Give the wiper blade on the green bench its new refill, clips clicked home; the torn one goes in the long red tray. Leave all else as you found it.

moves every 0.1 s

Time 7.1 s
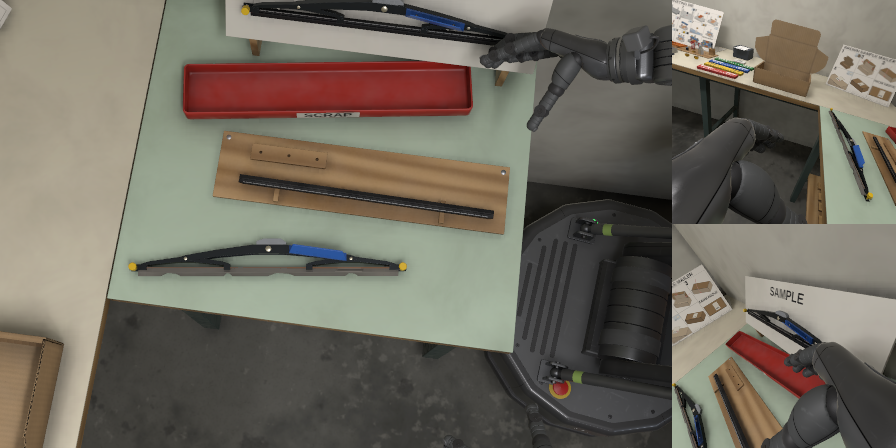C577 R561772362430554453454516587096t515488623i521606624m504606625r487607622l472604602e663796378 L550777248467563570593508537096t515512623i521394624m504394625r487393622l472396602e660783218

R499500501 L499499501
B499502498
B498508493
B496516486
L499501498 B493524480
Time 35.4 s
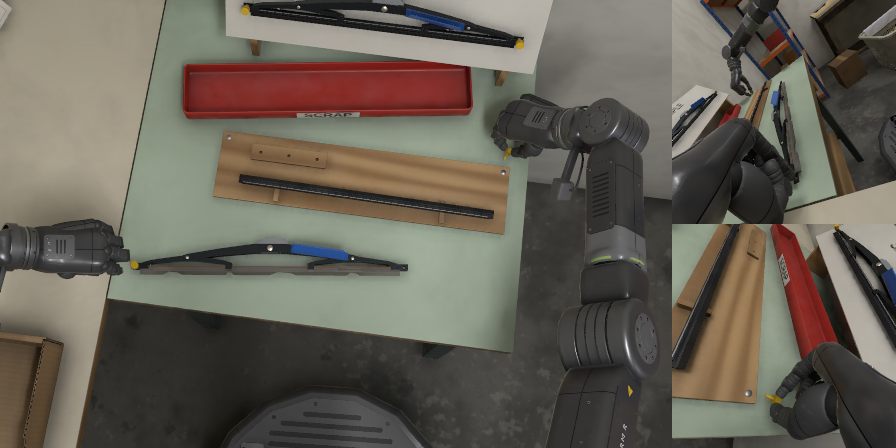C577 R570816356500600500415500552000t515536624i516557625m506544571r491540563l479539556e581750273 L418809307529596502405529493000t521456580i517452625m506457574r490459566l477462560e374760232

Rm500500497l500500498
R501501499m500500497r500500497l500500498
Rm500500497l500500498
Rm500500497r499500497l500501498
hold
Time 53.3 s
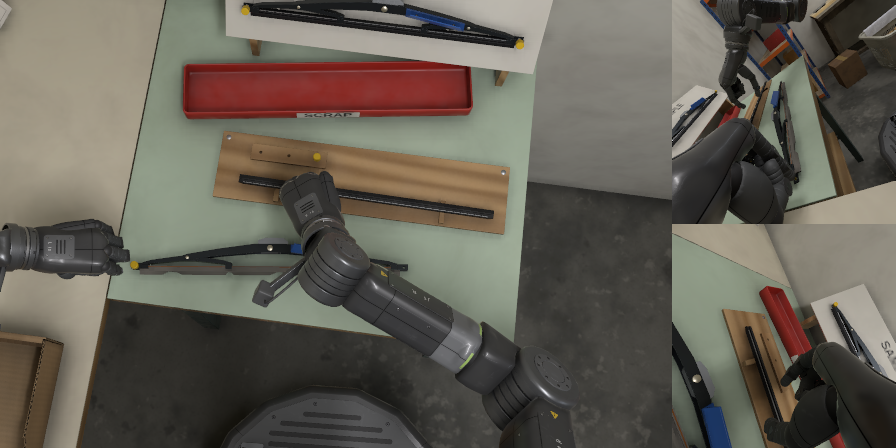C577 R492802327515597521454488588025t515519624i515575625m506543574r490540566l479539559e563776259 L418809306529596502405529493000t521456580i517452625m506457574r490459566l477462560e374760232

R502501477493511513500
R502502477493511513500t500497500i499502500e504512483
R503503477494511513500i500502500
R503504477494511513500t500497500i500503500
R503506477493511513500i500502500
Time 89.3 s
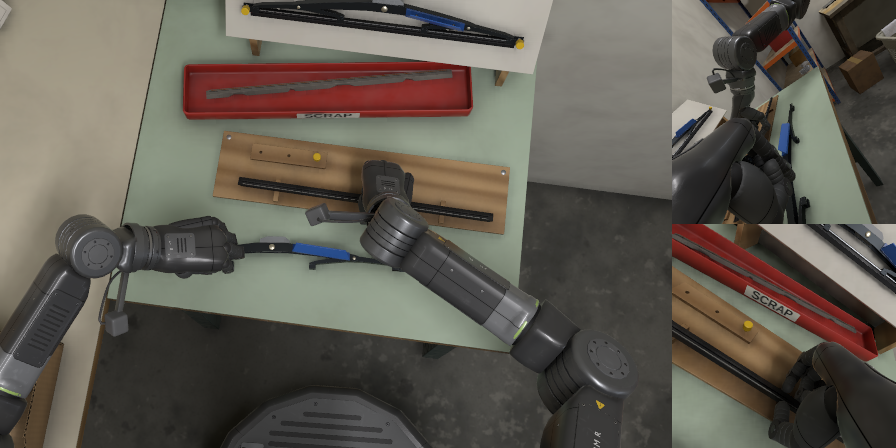C577 R513817335488599496511505599003t517533606i518560608m506543574r490540566l478539560e579766263 L460803306529596503405529490000t521456580i517452625m506457574r490459566l477462560e385770239

Rt500498499i500498498
Rt501501498i501498497m500500498r500500498l501501498
Rm500500497r500500497
Rt500504499i500497499m500500497l501501497
Rm500500497r500500497l501500497
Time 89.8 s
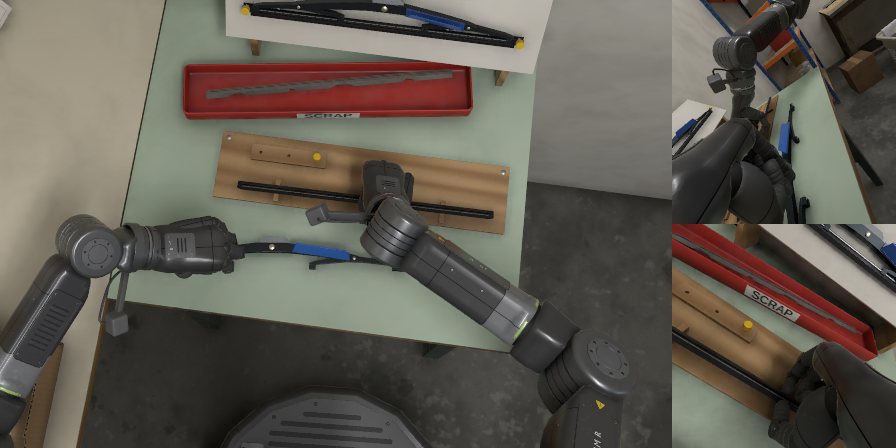C577 R513817335488599496511505599002t518534605i519558607m506543572r490540563l479540558e579766263 L460803306529596503405529490000t521456580i517452625m506457574r490459566l477462560e385770239

Rm500500497r500500497
Rt500503499i501496498m500500497l500500498
Ri501495498m500500497r500501497l500500498
R501496499m500500497e502496502
R501493499
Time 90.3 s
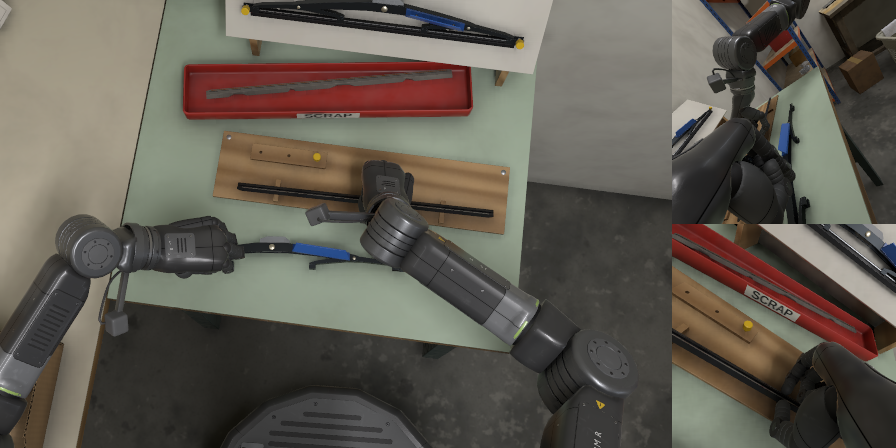C577 R513817335488599496511505599001t517534606i519557608m507543567r490541559l479540554e579766263 L460803306529596503405529490000t521456580i517452625m506457574r490459566l477462560e385770239

R501489500m500501498r500501499l500501499
R501487500
R501482500
R501480499
R500481499
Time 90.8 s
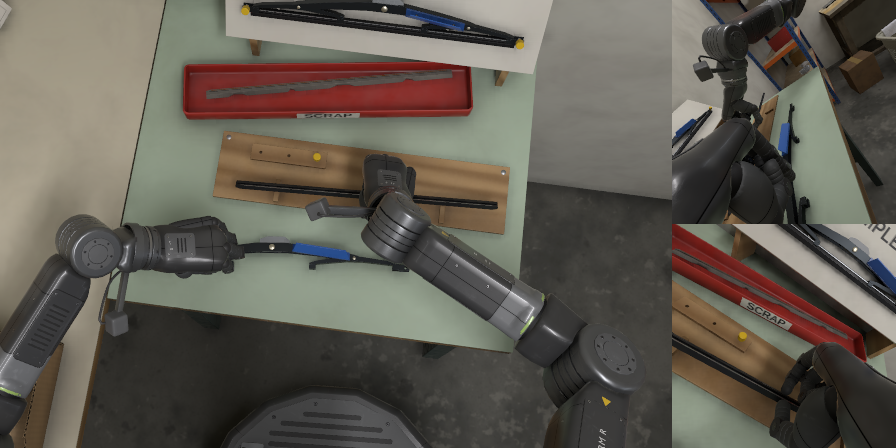C577 R513810335488599496511505599001t517535606i519557608m507544565r490542559l479541553e580763265 L460803306529596503405529490000t521456580i517452625m506457574r490459566l477462560e385770239

R501486499
R501492499
hold
hold
R504499498501503500500
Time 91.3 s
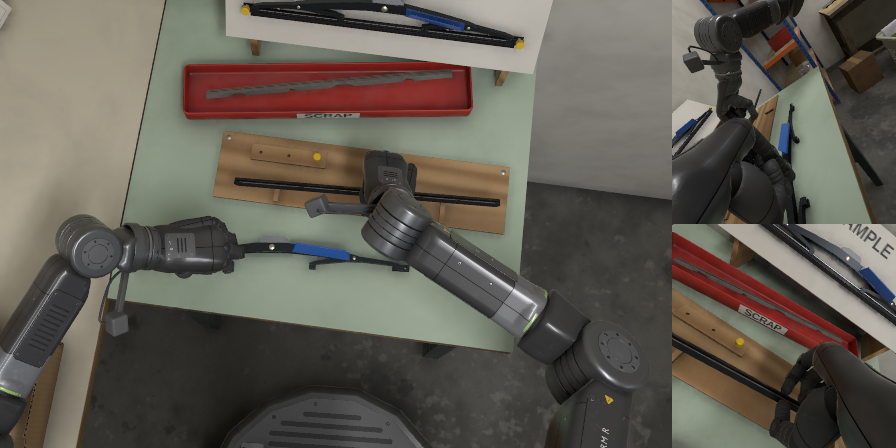C577 R513806335488599496511505599001t517535606i519557608m507544565r490542559l479541553e580762265 L460803306529596503405529490000t521456580i517452625m506457574r490459566l477462560e385770239

R507498497501506500500
R511498494502510499500
R515499492502514498500
R518499491503516498500e504503496
R518499491503517498500
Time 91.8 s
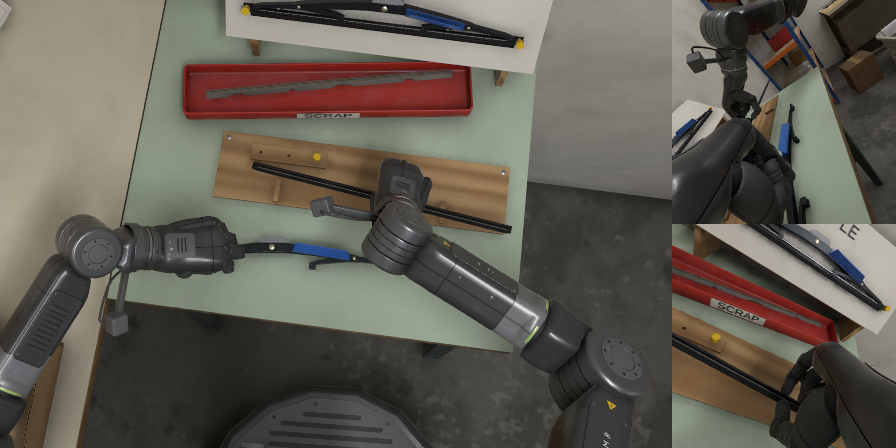C577 R519806332489599502531501595001t517535606i519557608m507544565r490542559l479541553e582764263 L460803306529596503405529490000t521456580i517452625m506457574r490459566l477462560e385770239

R519499491503518498500
R519499491503518498500
R518499492503517498500
R518500491502517497500
R518499492502517497500
